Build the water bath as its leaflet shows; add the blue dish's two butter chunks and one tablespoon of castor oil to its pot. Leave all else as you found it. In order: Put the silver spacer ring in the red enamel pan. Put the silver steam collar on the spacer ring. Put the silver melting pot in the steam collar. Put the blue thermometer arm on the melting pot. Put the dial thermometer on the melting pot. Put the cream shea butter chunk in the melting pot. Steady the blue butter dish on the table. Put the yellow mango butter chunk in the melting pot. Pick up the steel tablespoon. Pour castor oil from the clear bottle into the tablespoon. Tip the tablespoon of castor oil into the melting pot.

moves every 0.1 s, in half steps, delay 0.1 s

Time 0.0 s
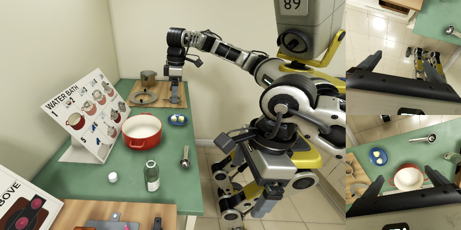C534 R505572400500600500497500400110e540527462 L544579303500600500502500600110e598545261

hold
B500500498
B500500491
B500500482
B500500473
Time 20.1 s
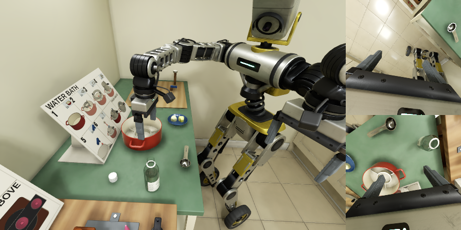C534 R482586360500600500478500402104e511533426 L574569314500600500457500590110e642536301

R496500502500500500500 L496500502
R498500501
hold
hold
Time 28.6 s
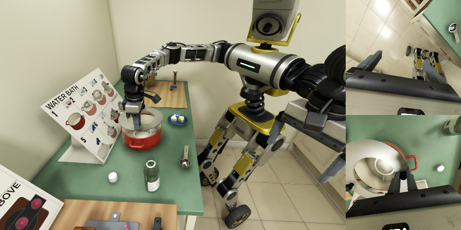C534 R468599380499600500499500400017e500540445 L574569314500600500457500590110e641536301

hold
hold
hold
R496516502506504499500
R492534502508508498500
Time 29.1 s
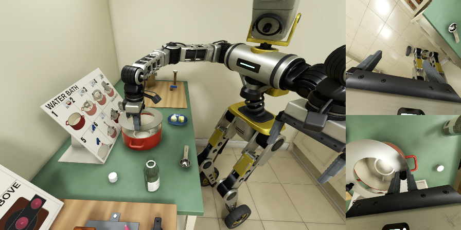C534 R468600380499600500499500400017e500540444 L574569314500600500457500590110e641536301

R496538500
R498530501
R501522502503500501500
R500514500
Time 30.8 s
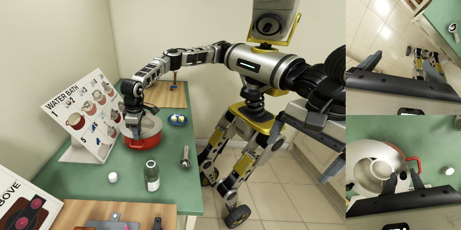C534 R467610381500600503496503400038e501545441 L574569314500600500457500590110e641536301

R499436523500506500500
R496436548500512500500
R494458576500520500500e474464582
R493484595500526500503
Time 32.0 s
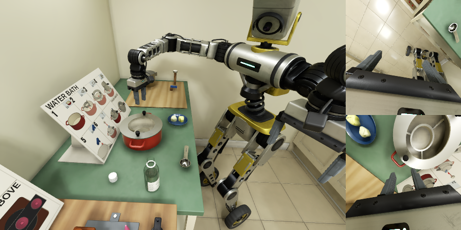C534 R463595433500600502449501414041e499535497 L574569314500600500457500590110e641535301

R491496605500528500500
R491498605499530498500
R491498605500530500500e541496567
R493498604500528500504
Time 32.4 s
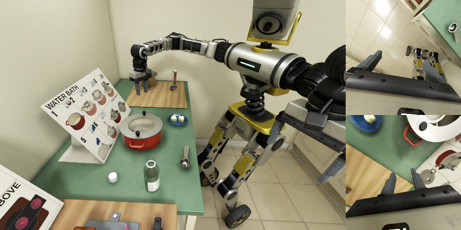C534 R461595456500600501431501428041e507536513 L574569314500600500457500590110e641536301

R493496604500528500500
R491496605500528500500
R489496606500528500500
R491496605502528499500
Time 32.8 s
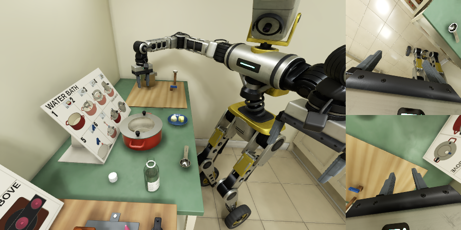C534 R459594479500600500417500444045e517537524 L574569314500600500457500590110e641536301

R491496605500528500500
R491496605500528500503
R492498607500530500500
R491498605500528500500
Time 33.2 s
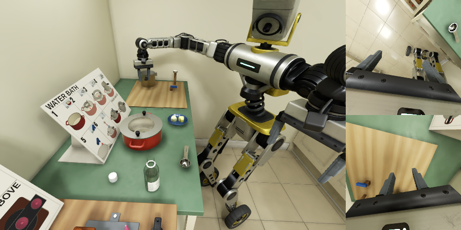C534 R457593502500600500407500463048e524539531 L574569314500600500457500590110e641536301

R491498605501528502500
R491496605501528502500
R492496602502528499500
R492498593502526499500
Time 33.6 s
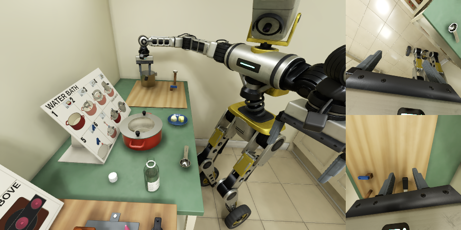C534 R456592525500600500401500484048e527540533 L574569314500600500457500590110e641536301

R493498570500520500500e495494496
R495498549501512502500e496494497
R497500524501506502500e501496497
hold
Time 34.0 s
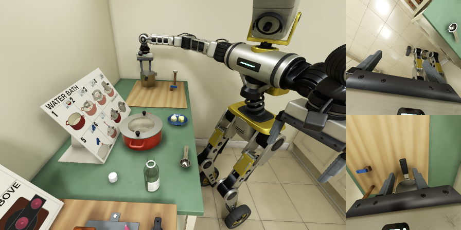C534 R454592539500600500400500497048e526539532 L574569314500600500457500590110e641535301

hold
hold
hold
R498516505500500500497
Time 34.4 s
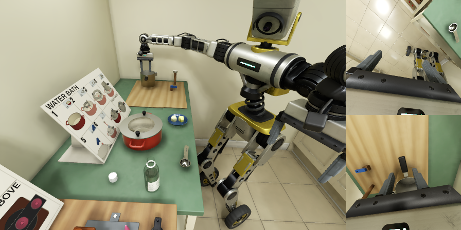C534 R454592539500600500400500497048e526539533 L574569314500600500457500590110e641535301

R497534511500502500496
R497550511
R498558508
R498552505
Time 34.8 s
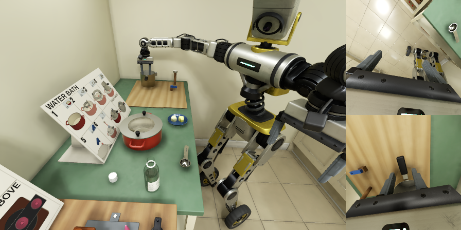C534 R454602541500600500400500498044e525541532 L574569314500600500457500590110e641535301

R500540500
R500528500
R500520500
R500512500
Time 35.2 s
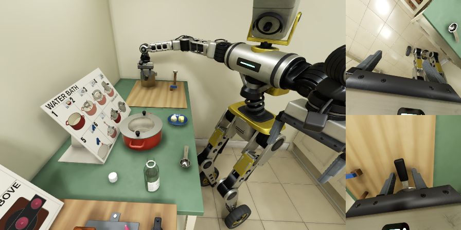C534 R454609541500600500400500498044e524542531 L574569314500600500457500590110e641535301

hold
hold
hold
R500500500500500500460
R500500500500500500460
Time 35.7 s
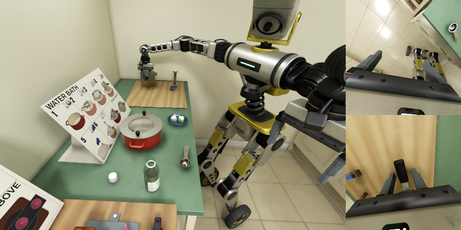C534 R454609541500600500400500498039e524542531 L574569314500600500457500590110e641535301

R500500500500500500461
hold
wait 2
R500476500
R500448500
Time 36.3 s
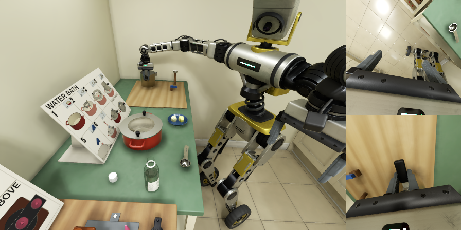C534 R454609541500600500400500498022e524542531 L574569314500600500457500590110e641535301

R500420500
R500402500
R499394498502500499500
R501394493502504499500
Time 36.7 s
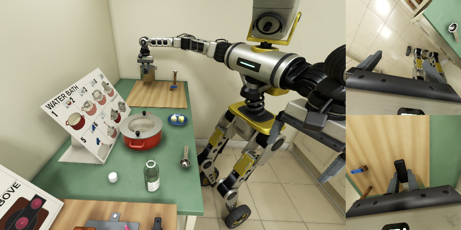C534 R454591541500600499400500498022e525539532 L574569314500600500457500590110e641535301

R503400476502518499500
R505410459500532500500
R505428438501546502500
R507446425503556501500e498484496
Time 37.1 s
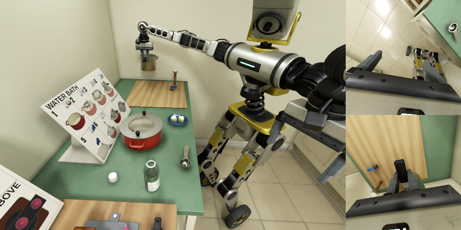C534 R455571535500600499401500516022e524535530 L574569314500600500457500590110e641535301

R511462419502560499500
R511472419500560500500
R509484420500560500500
R509488420500560500500
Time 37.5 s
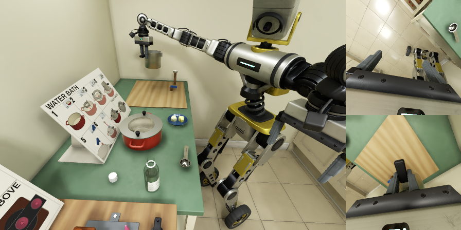C534 R457563518500600500418500558022e523533530 L574569314500600500457500590110e641535301

R511492419502560499500
R511496419502560499500
R511498419500562500500
R510498417499562498500
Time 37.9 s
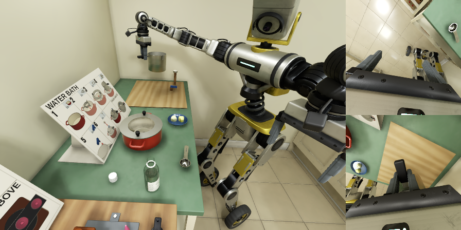C534 R459562501499600500453499588022e520533527 L574569314500600500457500590110e641535301

R511500419499560498500e479482477
R510500417501560497500e477484474
R511498419501560497500e476486472
R511500419499560498500
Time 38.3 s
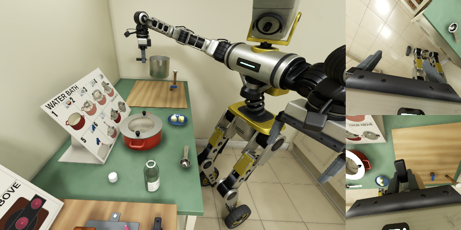C534 R461561483500600500497500600022e515530522 L574569314500600500457500590110e641535301

R512500421500562500500
R512500421501562497500
R509498420499560498500
R510498422499560498500
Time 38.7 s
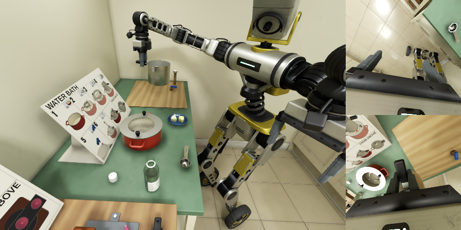C534 R463562466500600500542500591022e510527515 L574569314500600500457500590110e641535301

R512498421499562498500
R512498421499562498500
R511498419499560498500e476482447
R512502421499560498500e481478449
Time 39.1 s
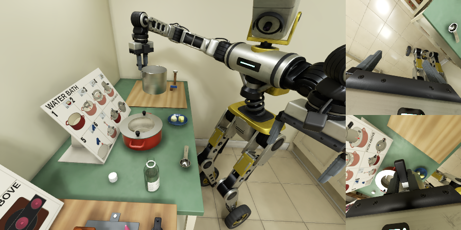C534 R465562449499600500578500562022e504524504 L574569314500600500457500590110e641535301

R510512422499562498500
R510524422499562498500
R508548427497556499500
R507568437498548501500
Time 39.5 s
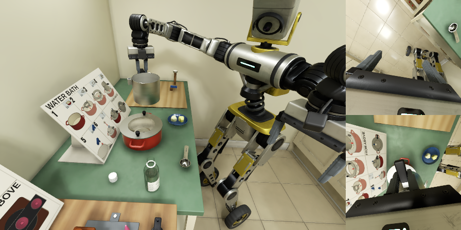C534 R467566431500600501598500521022e500523493 L574569314500600500457500590110e641535301

R508584459499532498500
R504586477497516499500
R501568493497506499500
R502546499
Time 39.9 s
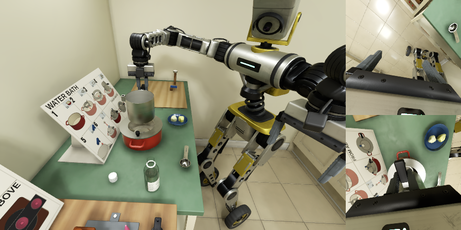C534 R468584423500600501600500500022e498529489 L574569314500600500457500590110e641535301

R502522499
R500506500498500501500
hold
hold
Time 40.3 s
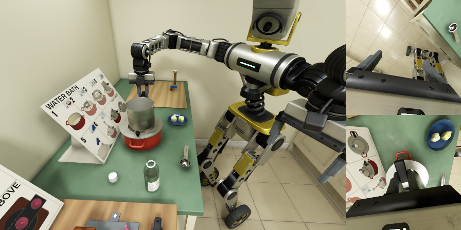C534 R468589423500600501600500500022e497531489 L574569314500600500457500590110e641535301

hold
R498514501496500500500
R496532502
R496544502
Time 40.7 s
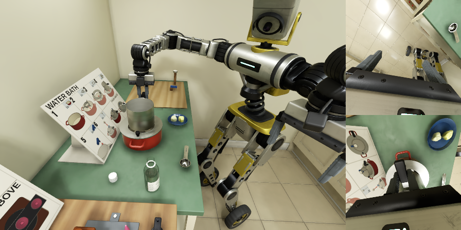C534 R467592424500600500600500500022e497532489 L574569314500600500457500590110e641535301

R498544501
R500542500
R502538499
R502528499
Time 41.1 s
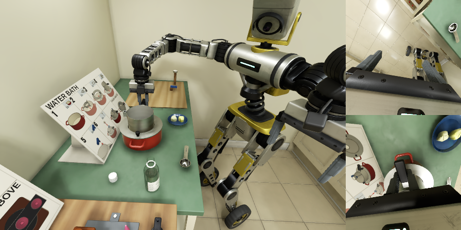C534 R467602424500600500600500500022e497537489 L574569314500600500457500590110e641535301

R500520500
R500508500
hold
R500500500
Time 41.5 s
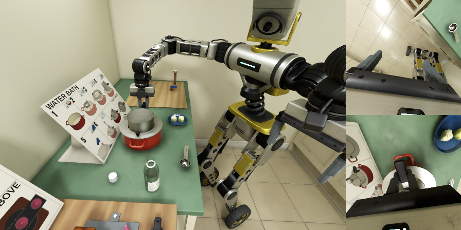C534 R467604424500600499600500500022e497538489 L574569314500600500457500590110e641535301

hold
R500502500502500499522
hold
hold
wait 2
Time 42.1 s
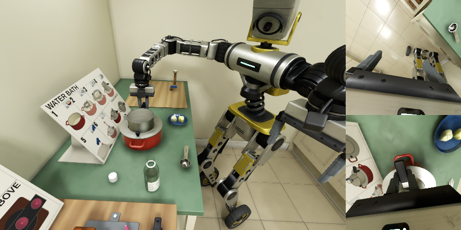C534 R467604424500600499600500500022e497538489 L574569314500600500457500590110e641535301

hold
hold
hold
hold
hold
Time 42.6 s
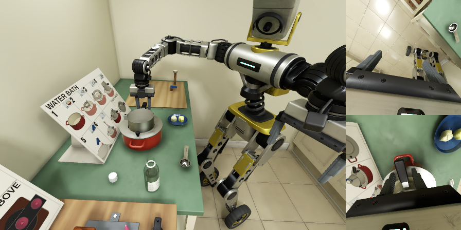C534 R467605424500600500600500500044e497538489 L574569314500600500457500590110e641535301

R500474500
R501448502
R506430515500494500500
R513432536500486500500e514466538
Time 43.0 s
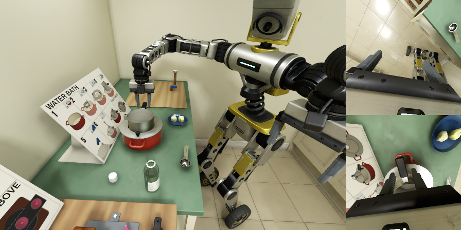C534 R468595425500600500600500502044e497534491 L574569314500600500457500590110e641535301

R520460566500476500500
R528496589500466500500
R531514599500462500500
R532514601500460500500
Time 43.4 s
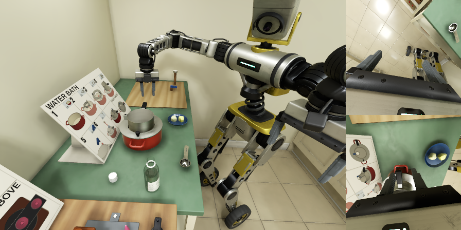C534 R473592442500600499597501524044e505533508 L574569314500600500457500590110e641535301

R532514601502460499500
R531516599502462499500
R531516599500462500500
R532514601500462500500
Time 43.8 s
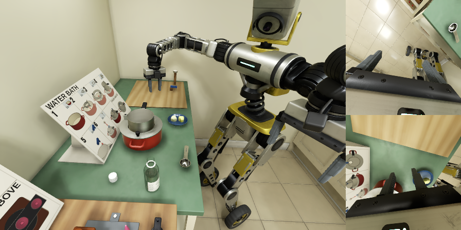C534 R480595464500600499586501551044e518537526 L574569314500600500457500590110e641535301

R532514601502460499500
R531514599502460499497
R531514599500462500500
R532514601500462500500
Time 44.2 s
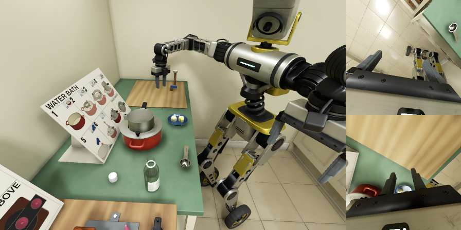C534 R487598486500600499567501574041e537542539 L574569314500600500457500590110e641535301

R532516601502460499500e589520534
R531516599502460499500e584524525
R531514599500460500500
R532514601500460500500
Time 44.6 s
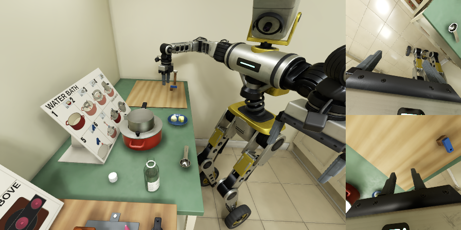C534 R494601508500600499543501590041e556546545 L574569314500600500457500590110e641535301

R532514601501460502500
R531516599503462501500e570512503
R529514596502462499500
R528514589500464500500
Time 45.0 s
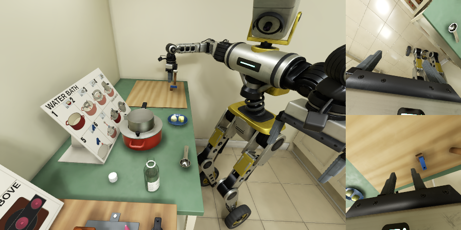C534 R501604529500600500515500599041e571548546 L574569314500600500457500590110e641535301

R522510570500472500500
R514506547503482501500
R506502524503490501500
hold
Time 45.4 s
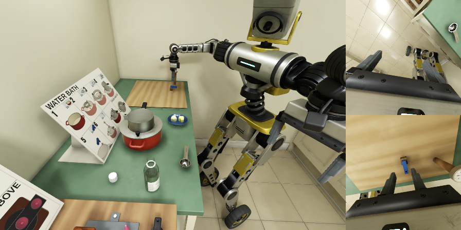C534 R505606540500600500500500600041e577548545 L574569314500600500457500590110e641535301

hold
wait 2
R498526501500500504494
R498550501499500507491e508514498
R498562501499502507500e508516498
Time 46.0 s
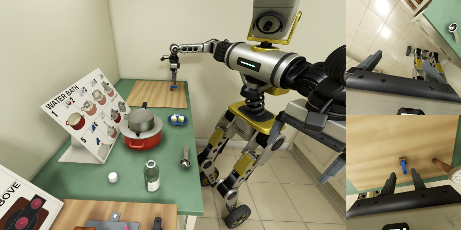C534 R505610541498600500500500600032e578549545 L574569314500600500457500590110e641535301

R496560500499500507500e499514498
R497546499e497508499
R497530499e497508499
R499514498e496500500
